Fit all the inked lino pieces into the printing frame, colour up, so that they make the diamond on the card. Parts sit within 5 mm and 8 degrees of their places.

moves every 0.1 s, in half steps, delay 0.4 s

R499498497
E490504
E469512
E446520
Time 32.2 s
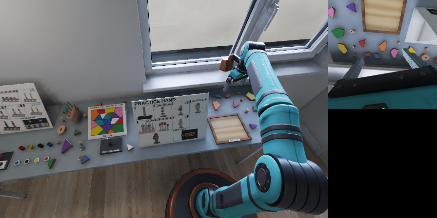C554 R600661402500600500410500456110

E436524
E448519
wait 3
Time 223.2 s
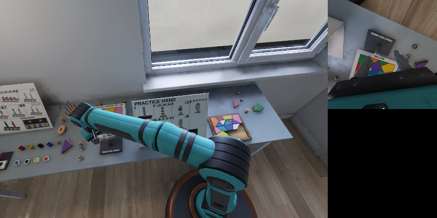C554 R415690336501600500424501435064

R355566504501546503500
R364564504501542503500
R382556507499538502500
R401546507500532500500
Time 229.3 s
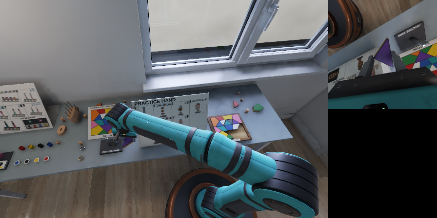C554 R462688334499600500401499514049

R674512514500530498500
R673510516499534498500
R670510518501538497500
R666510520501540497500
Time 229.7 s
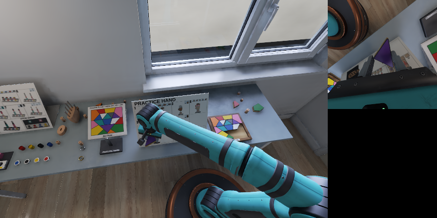C554 R488690335499600500403499525049

R661510522501542497500
R653510521501544497500
R649510522501544497500
R644510522501544497500
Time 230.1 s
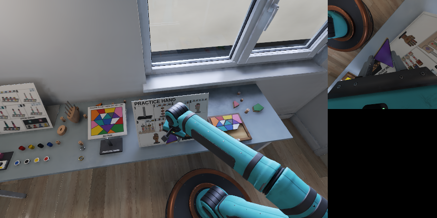C554 R520692338499600500411499546049

R641510523500546497500
R639514525502546496500
R636522526500546494500
R636530528501546496500
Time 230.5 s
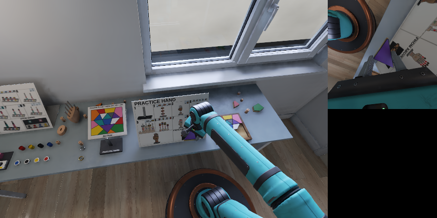C554 R545694342498600500426499567049

R638536529500546497500
R642538531499546497500
R642540532499544497500
R643540533499542497500
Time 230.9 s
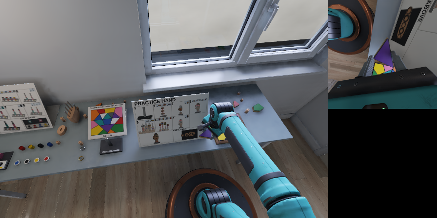C554 R568698346499600500446499584049

R630538531499536497500
R612536529501530496500
R583530523501522496500
R559524519500514498500
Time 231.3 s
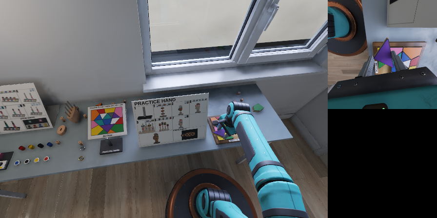C554 R588704351499600500467500594049

R534514512500508498500
hold
hold
hold
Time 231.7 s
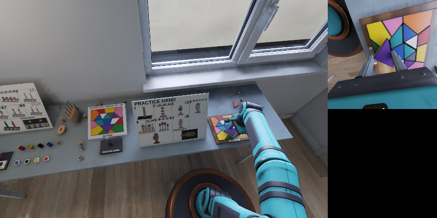C554 R607711356499600500484500599049

hold
R500498498
hold
R499500496
hold
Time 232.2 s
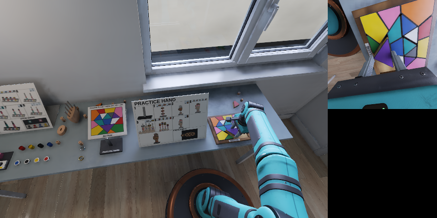C554 R609712356500600500486500599049

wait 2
R500502498
R502508498
R502512498
R500514498
R500514498
R498514498
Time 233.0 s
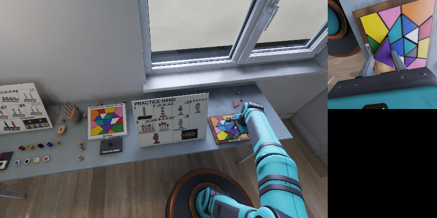C554 R609712356500600500486500599049

R498512500
R496508499
R496504499
hold
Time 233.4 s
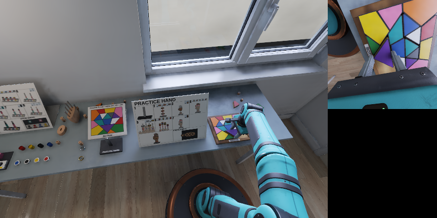C554 R609715356500600500486500599049

hold
hold
R500498498500500500514
R500498498500500500509
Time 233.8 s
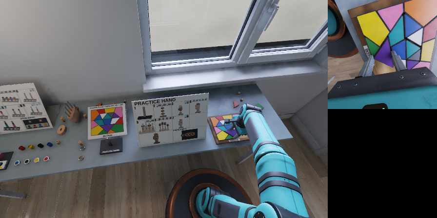C554 R609717356500600500486500599049

hold
hold
R500496500
R500488500
R500482498
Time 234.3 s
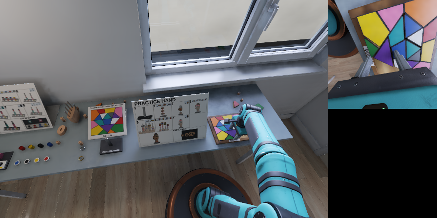C554 R609717356500600500486500599063

R500482498
hold
hold
hold
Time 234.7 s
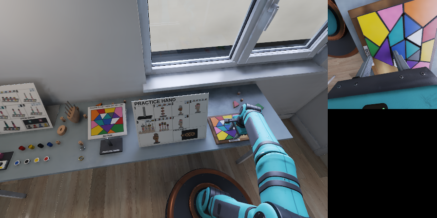C554 R609716357500600500486500599058

R508494517500488500500
R517488539500476500497
R528480567500458500507
R536478587500448500500
R542480600500438500500
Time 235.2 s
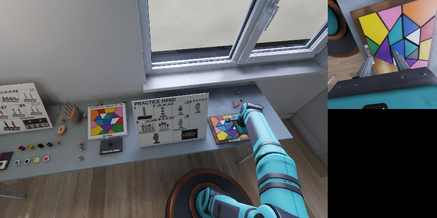C554 R609714356500600500486500599058

R544486609500432500500
R546492614500428500500
R547496616502428501500
R547498618502428501500
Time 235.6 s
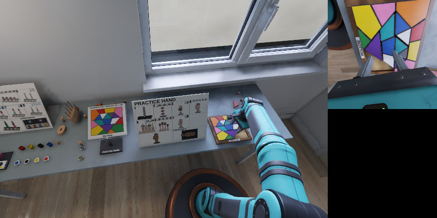C554 R613711368500600500462500593055

R546500615503430500500
R544504612502430499500
R541508605502434499500
R537510592502442499500
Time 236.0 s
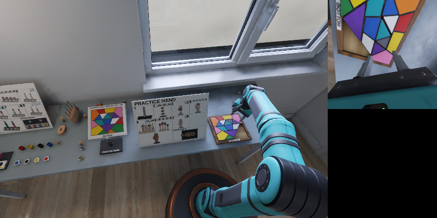C554 R621710388500600499428500569055

R530510576502452499500
R522508554502466499500
R516504537500476500500
R508500521
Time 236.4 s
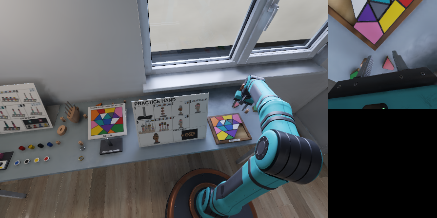C554 R629712407500600499406500535055

hold
R500498500
R500496498502500500500
hold
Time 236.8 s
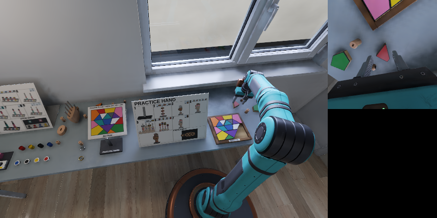C554 R633713416500600500401500515055

hold
hold
hold
hold
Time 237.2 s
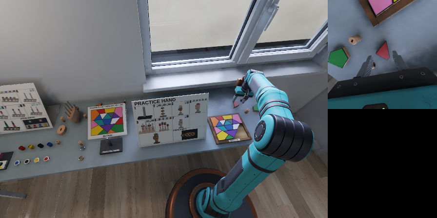C554 R633713417500600500401500514055

hold
R497496496
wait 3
R500510498
R500522498
R500530498
R500526498
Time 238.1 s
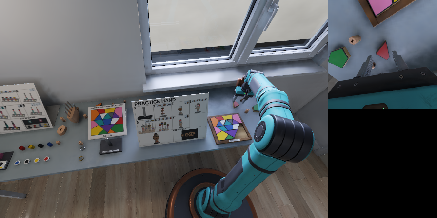C554 R633713417500600500401500514055

R500518498
R500510498
hold
hold
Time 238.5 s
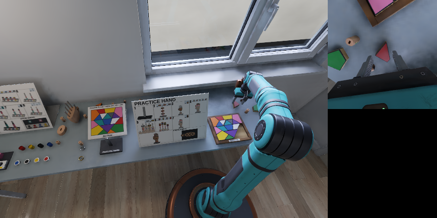C554 R633717417500600500401500514055

R500498498500500500482
hold
hold
hold
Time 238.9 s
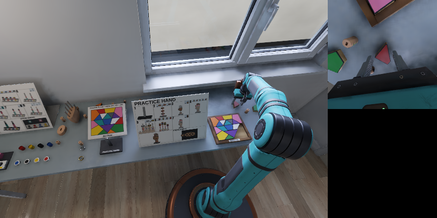C554 R633719417500600500401500514055

R500494498
R500486498
R498476498
R498458498
R498448498
R499456496
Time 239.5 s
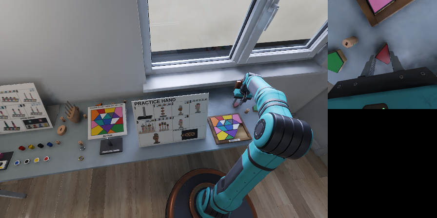C554 R633719417500600500401500514040

hold
hold
hold
R497490476500506500500
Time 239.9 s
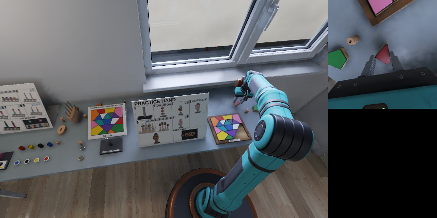C554 R633713417500600500401500514040

R495482448500514500500
R491472414500522500500
R489470390500528500500
R486476372500532500500
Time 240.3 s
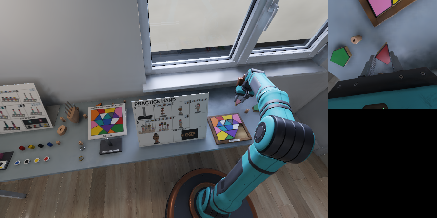C554 R633711417500600500401500514040

R484486362500536500500
R485498360500538500500
R488508366500538500500
R487518384500532500500
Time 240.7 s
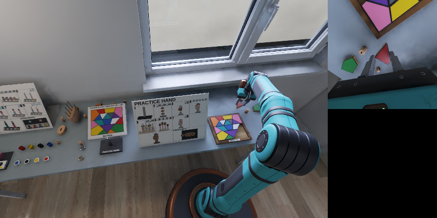C554 R631707403500600500404500527040

R490522404500528500500
R491522431498520501500
R495516454497514499500
R497510473
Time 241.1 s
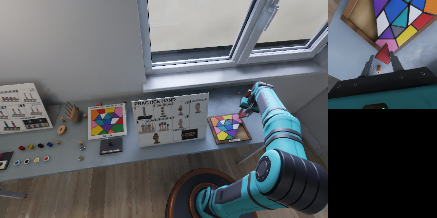C554 R629708380500600501412500547040

hold
hold
hold
R500502497
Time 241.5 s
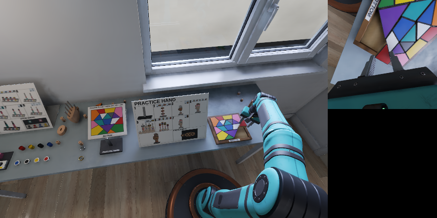C554 R628711369500600500418500557040

R499506496
R499510496
R498512497
R499516498
R500518500
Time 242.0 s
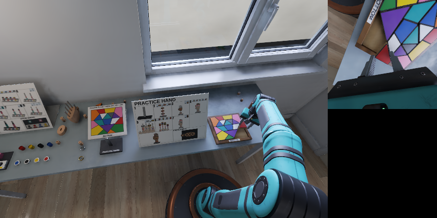C554 R628712368500600500418500557040

R500514500
R500508500
hold
hold
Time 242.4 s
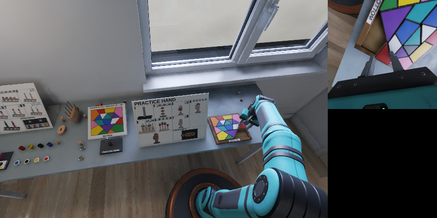C554 R628715368500600499418500557040

R499498498
hold
hold
R499498498503500500509
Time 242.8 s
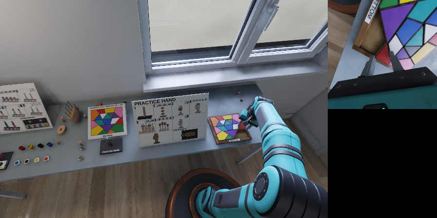C554 R628717368500600499418500557040

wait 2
R499498498500500500500
R500494497
R500484497
R500480497
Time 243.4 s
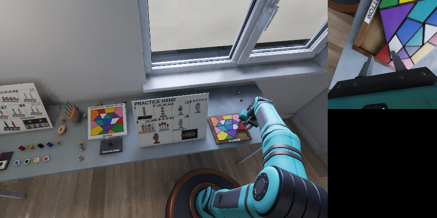C554 R628717368500600501418500557049

R499484498
hold
hold
hold
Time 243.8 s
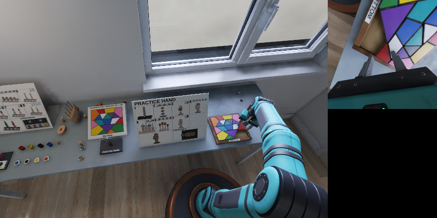C554 R628716368500600500418500557049

R480478502500492500500
R457458505500484500489
R429430510500472500500
R412414514500464500500
R396398517500456500500
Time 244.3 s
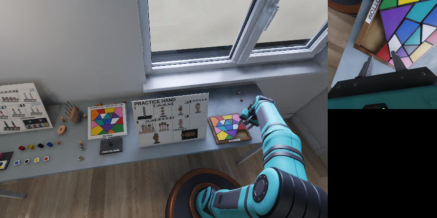C554 R628714368500600500418500557049

R387390521500452500500
R382382519501450502500
R380380520501450502500
R381376520501450502500
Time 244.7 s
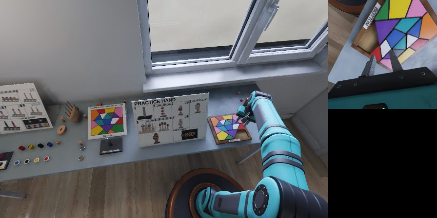C554 R616703370500600500410500543038

R380376522500448502500
R380376521500448502500
R379378522500448502500
R375386522500448502500
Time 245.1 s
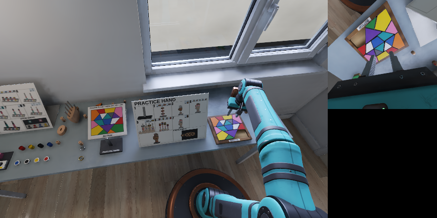C554 R597684374501600500401501516038

R371400522500446502500
R361426523500444502500
R354452525499442502500
R347476528499440502500
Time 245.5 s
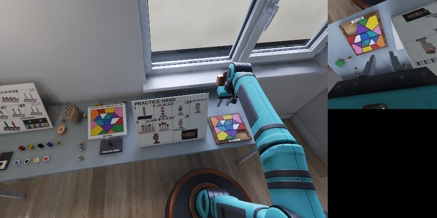C554 R576664378501600501401501485038

R343490529499440502500
R341498529499442502500
R340500530499442502500
R339500528499444502500
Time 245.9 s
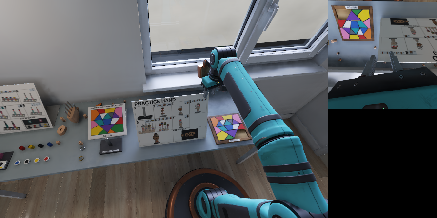C554 R553652382501600501411501454038

R339500530500444503500
R338504529500446503500
R338514529500448503500
R340532530498450501500
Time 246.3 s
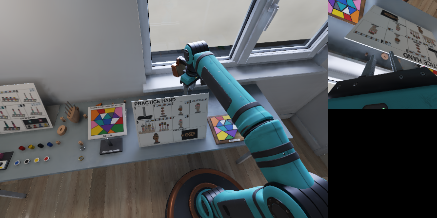C554 R530651387501600500429501430038

R345550530499452503500
R345564529501454502500
R347572529501456502500
R346574529501456502500
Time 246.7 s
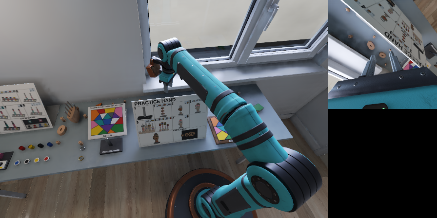C554 R503652392501600500455501411038

R347576529500458502500
R346576529500458502500
R346576529500460502500
R346576530500460502500
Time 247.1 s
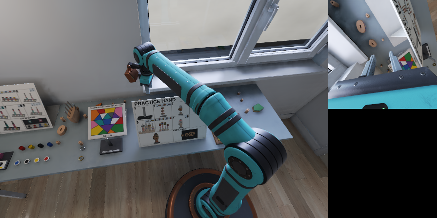C554 R477661396501600500480500402038

R344576531500460502500
R346576530500462502500
R345576529500462500500
R345576531500462500500
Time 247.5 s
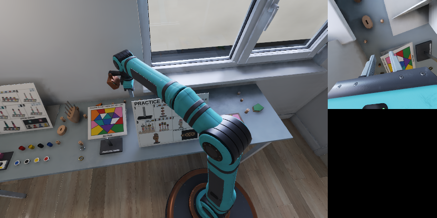C554 R451674401501600500505500400038

R346574529499464502500
R352576530499466502500
R367576526499470502500
R391580520501474503500
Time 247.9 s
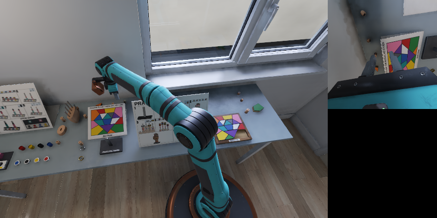C554 R424687406500600500527500404038

R420578515501480503500
R448564510502488501500
R468546506500492500500
R483526504
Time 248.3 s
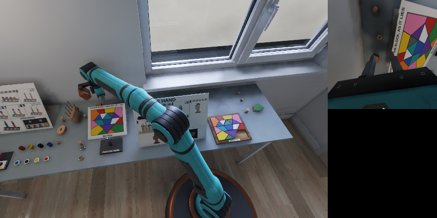C554 R399700411501600500546499411038

hold
hold
hold
hold
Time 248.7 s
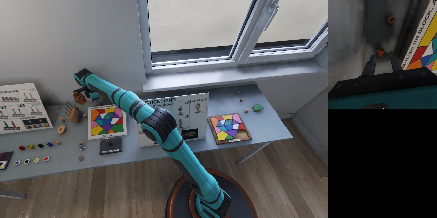C554 R387712413501600500554500416038

hold
R504496501
hold
R504496501
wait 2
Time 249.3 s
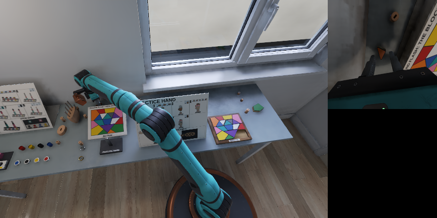C554 R386713414500600500555500417038

R503510499
R503522499
R503530499
R503526499
R503518499
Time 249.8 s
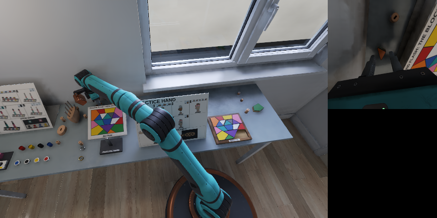C554 R387713414500600500555500416038

hold
R501502498
hold
R501498498502500501483
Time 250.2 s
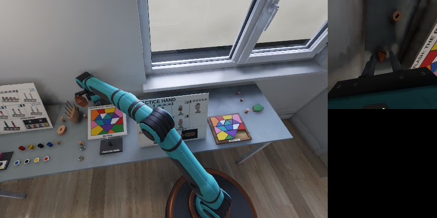C554 R387718414500600500555500416038

R503496499
hold
hold
R503492499
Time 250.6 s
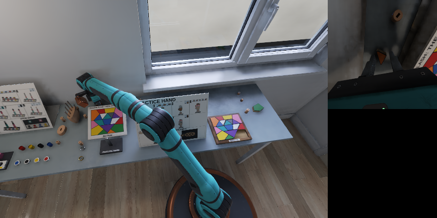C554 R387720414500600500555500416035

R503482499
R503466499
R503450499
R501450498
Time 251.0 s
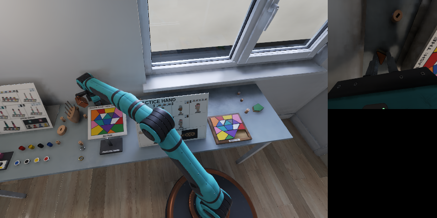C554 R387719414500600501555500416024

R501466498
hold
R503494499
hold
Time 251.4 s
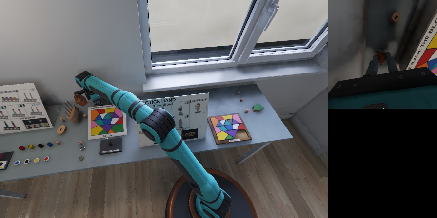C554 R387714414500600501555500416024

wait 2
R520476494500506500500
R541452489500512500500
R570424481500522500500
R589408475500530500500
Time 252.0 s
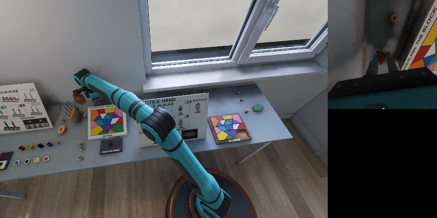C554 R387711414500600501555500416024

R609406471500536500500
R626408466500542500500
R637412463500546500500
R641416461500548500500
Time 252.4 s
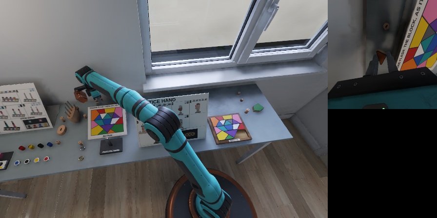C554 R396702412500600501546500411024

R641418461500548500500
R642418462498548500500
R639416460498548500500
R639416463500548498500
